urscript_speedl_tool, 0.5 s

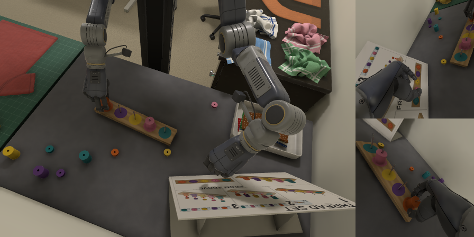R -208 691 445, 0 100 -3, 1 -3 -100, 33, tips 15 21 124, 24 69 125, 6 70 125, -10 43 56, -22 42 51. L 163 593 200, 3 99 10, 84 -8 53, 14, tips 15 -26 125, 15 -67 125, 6 -43 74, -10 -40 66, -21 -39 59. Base. Camera 740, 8 87 49, 100 -9 0

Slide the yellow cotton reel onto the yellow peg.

speedl(in_tool([0.000, 0.000, 0.000, 0.00, 0.00, 0.00]), a=5) # right
rq_move(113) # right
set_thumb([0.000, -0.008, 0.000]) # right
set_index([0.000, 0.011, 0.000]) # right
set_middle([0.000, 0.011, 0.000]) # right
set_ring([0.000, -0.003, 0.015]) # right
set_little([0.000, -0.003, 0.010]) # right
speedl(in_tool([0.000, 0.000, 0.000, 0.00, 0.00, 0.00]), a=5) # left
rq_move(218) # left
set_thumb([0.000, 0.000, 0.000]) # left
set_index([0.000, 0.000, 0.000]) # left
set_middle([0.000, 0.000, 0.000]) # left
set_ring([0.000, 0.000, 0.000]) # left
set_little([0.000, 0.000, 0.000]) # left
set_base([0.000, 0.000, 0.000])
